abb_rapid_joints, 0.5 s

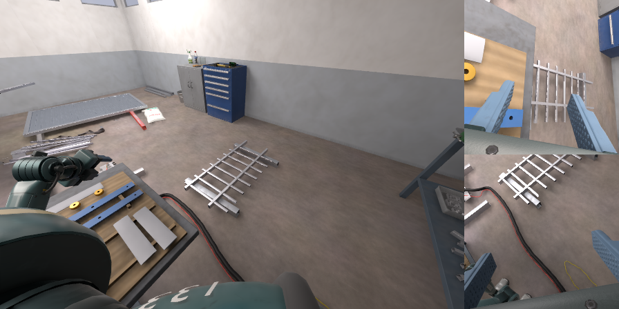R joints -8 55 51 123 -81 100 -19, 349 -391 288, 53 48 -70, 64 -77 -5, 110. L joints -18 36 52 113 -140 72 49, 359 626 154, 67 38 -64, 74 -40 54, 62. Torso joints 458. Base. Camera 111 28 540, 75 26 -61, 32 -95 0
T_ROB_R: MoveAbsJ [-7.5,55.0,50.8,122.5,-81.4,99.7,-19.0], vmax, fine, tool0;
T_ROB_R: g_MoveTo 110.0;
T_ROB_L: MoveAbsJ [-18.0,36.2,51.7,113.0,-140.2,71.7,48.6], vmax, fine, tool0;
T_ROB_L: g_MoveTo 61.9;
Set_torso [458.2];
Set_base [0.0,0.0,0.0];

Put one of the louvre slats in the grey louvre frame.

T_ROB_L: MoveAbsJ [-10.7,40.5,47.8,101.7,-151.7,80.0,64.3], vmax, fine, tool0;
